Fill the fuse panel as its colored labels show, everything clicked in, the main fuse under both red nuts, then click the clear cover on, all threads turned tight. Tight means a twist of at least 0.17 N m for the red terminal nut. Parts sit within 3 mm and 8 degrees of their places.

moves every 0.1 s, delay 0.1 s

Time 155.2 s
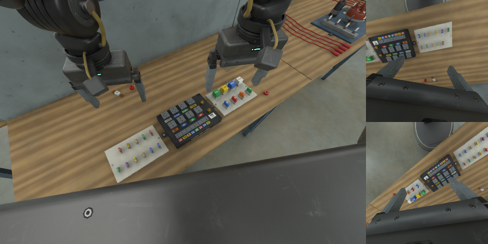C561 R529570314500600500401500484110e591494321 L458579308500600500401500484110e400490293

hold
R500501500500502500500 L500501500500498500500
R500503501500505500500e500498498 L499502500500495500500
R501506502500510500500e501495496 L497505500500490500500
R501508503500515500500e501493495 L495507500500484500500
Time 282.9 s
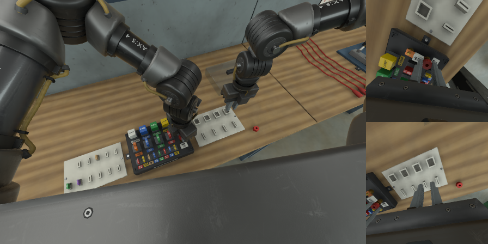C561 R547625334500600500597500523018e602529333 L497635307500600500553500415023e451527319

L499500500500556500500
L499500500500555500500e500501500
L499500500500556500500e496505502
L499500500500556500500
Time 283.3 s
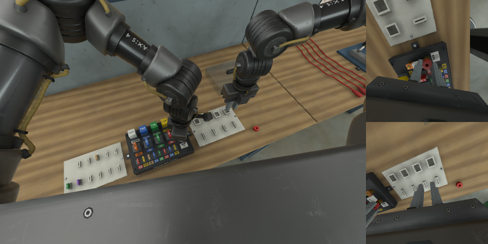C561 R547625334500600500597500523018e602529333 L497635307500600500476500403023e451527319

L499500500500556500500
L499500500500555500500e498502501
L499500500500556500500
L499500500500556500500
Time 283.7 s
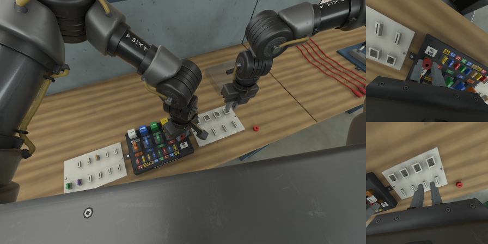C561 R547625334500600500597500523018e601529333 L497635307500600500414500450023e450527319

L499500500500552500500
L500500500500533500500
hold
L500500500500502500500
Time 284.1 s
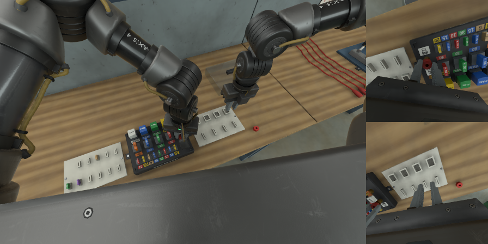C561 R547625334500600500597500523018e602529333 L497635307500600500401500515023e452526318

hold
L500500500500500500510
L500500500500500500509
hold
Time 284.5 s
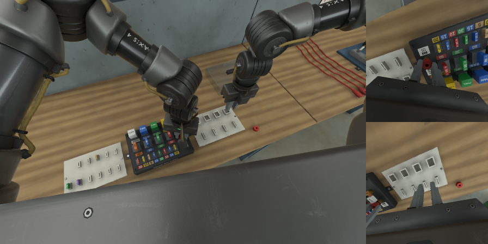C561 R547625334500600500597500523018e602529333 L497635307500600500401500517023e452526318

hold
L500500500500497500500
L500500500500478500500
L500500500500456500500
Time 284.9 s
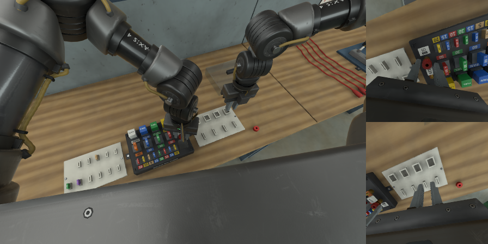C561 R547625334500600500597500523018e602529333 L497635307500600500401500512032e452526318

L499500500500444500500
L499500500500442500500
L500500500501442500500
L500500499501443500500
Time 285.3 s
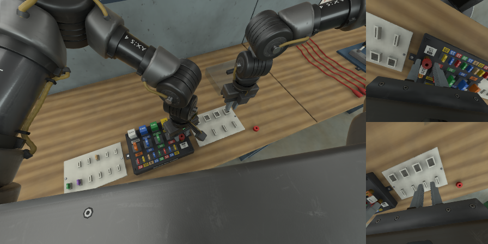C561 R547625334500600500597500523018e602529333 L497635307500600500421500439032e449530319

L500500499500443500500e496507502
L500500500500443500500
L500500501500444500500
L500500500500443500500
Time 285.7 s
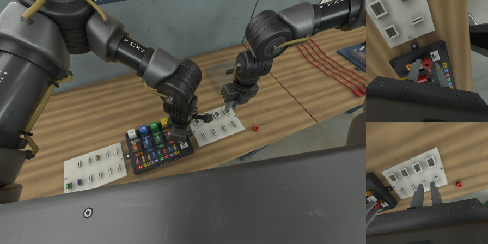C561 R547625334500600500597500523018e602529333 L497635307500600500490500401032e448533320

L500500500500442500500
L500500500500443500500
L500500500500443500500
L500501499500443500500e498507501
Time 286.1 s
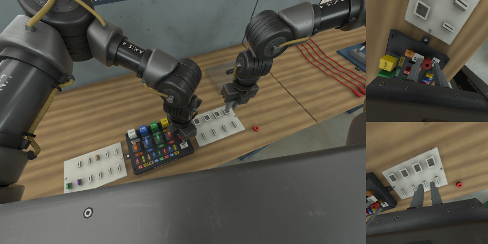C561 R547625334500600500597500523018e602529333 L497635307500600500566500425032e445538321

L500500500500443500500
L500500500500444501500
L499500500500444501500e499504501
L500500499500443500500e503496499
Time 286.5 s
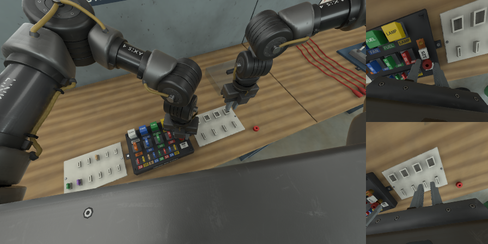C561 R547625334500600500597500523018e602529333 L497635307500600500600500496032e444541322

L500500499500442500500
L500500500500443500500
L500500500500443500500e499502500
L500500500500443500500e503493499
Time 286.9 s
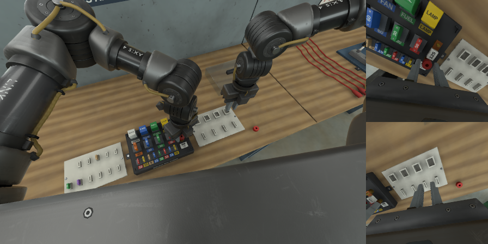C561 R547625334500600500597500523018e602530333 L497636307500600500570500571032e444542322

L500500500500443500500
L500500500500443500500
L499501499500442500500e500503500
L499500500500443500500e502494499
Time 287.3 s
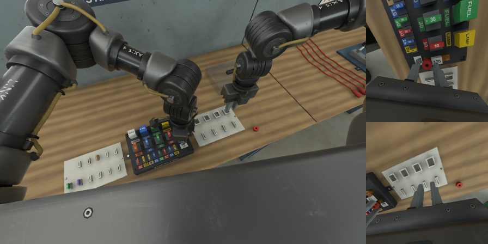C561 R547626334500600500597500523018e601530333 L497636307500600500496500600032e444543322

L500499500500443500500e502494499
L501500499499446500500
L500499500500466500500
L499500500500487500500
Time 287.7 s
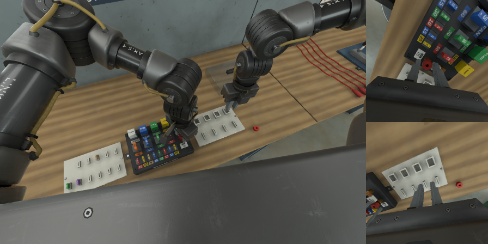C561 R547625334500600500597500523018e602529333 L497635307500600500428500569032e444541322

hold
L500500500500500500468
hold
hold
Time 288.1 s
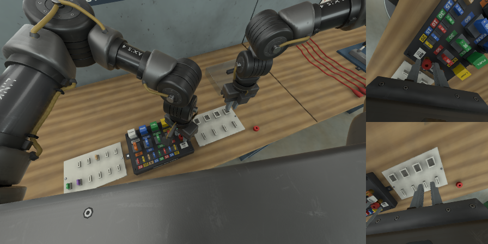C561 R547625334500600500597500523018e602529333 L497635307500600500424500565031e444542322

hold
hold
hold
L500500500500523500500
L500500500500546500500
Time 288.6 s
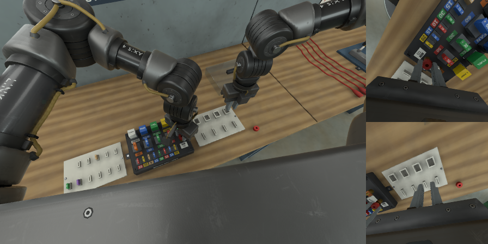C561 R547625334500600500597500523018e602529333 L497635307500600500426500567023e444542322

L500500500500557500500e503490499
L500500500500556500500
L500500500500557500500
L500500500500557500500e505491498
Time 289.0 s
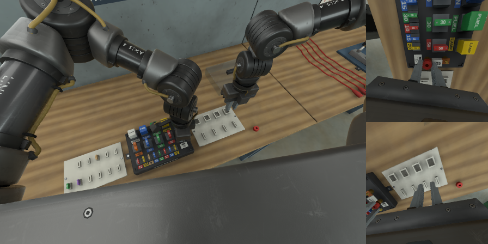C561 R547625334500600500597500523018e602529333 L497635307500600500496500600023e445539322

L500501500500557500500
L500501500500557500500
L500501500500557500500e504488498
L500501500500557500500
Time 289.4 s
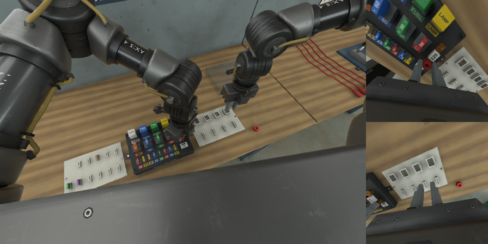C561 R547625334500600500597500523018e602529333 L497636307500600500570500571023e447536321

L500501500500558500500
L500501500500557500500
L500501500500558500500e506490497
L500501500500557500500
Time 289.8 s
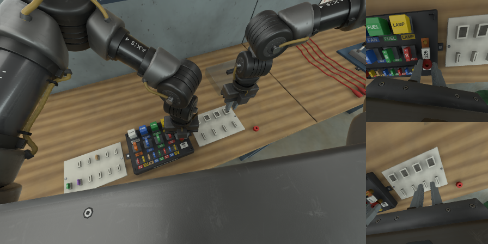C561 R547625334500600500597500523018e602529333 L497635307500600500600500497023e449531320

L500501500500557500500
L499501500500558500500e500500500
L499501500500557500500
L499501500500557500500
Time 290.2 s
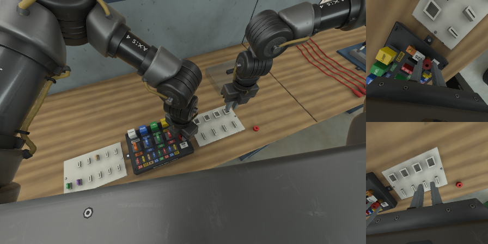C561 R547625334500600500597500523018e602529333 L497635307500600500566500425023e450528319

L499501500500557500500e501501500
L499501500500557500500e497506502
L499501500500558500500
L499501500500557500500
